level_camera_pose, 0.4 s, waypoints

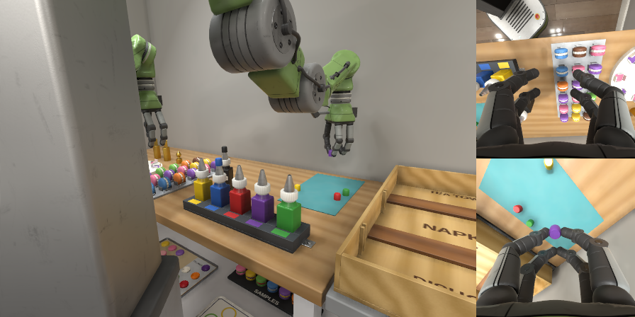R 309 185 761, 0 100 0, -9 0 100, 14, tips 19 -15 147, 18 15 146, -18 8 146, -18 -4 146. L -273 124 743, 0 100 0, -70 0 72, 52, tips 19 34 146, 18 -34 146, -18 -34 146, -18 34 146. Base. Camera 1170, -1 25 97, 100 4 0
R577546440500600500491500600014t500500500i500500500m500500500r500500500 L432531436500600500430500572052t500500500i500500500m500500500r500500500 B500500500

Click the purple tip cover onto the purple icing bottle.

R577546440500600500491500600000t500506498i500491497m500493497r500508496 L432531436500600500430500572053t500501500r500501500 B502504481
